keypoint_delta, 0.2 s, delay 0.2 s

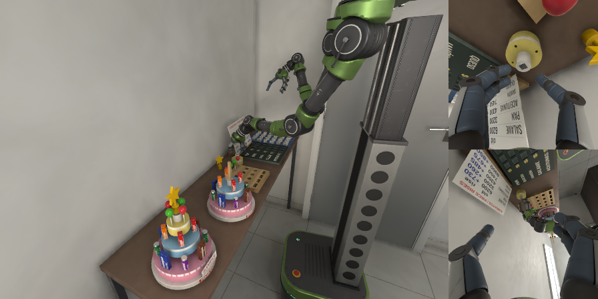R 334 251 1468, -47 79 -40, 65 0 -76, 100, tips 0 -59 146, 12 58 147, -12 58 147. L 56 596 1253, -6 93 37, -99 0 -17, 40, tips 0 29 146, 12 -28 147, -12 -28 147. Base. Camera 1514, -2 42 91, 100 5 0

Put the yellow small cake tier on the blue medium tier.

R500500500497500504503500497t500499500i500500500m500500500 L499518500496500499505500501t500500500i500499500m500500500 B500500500
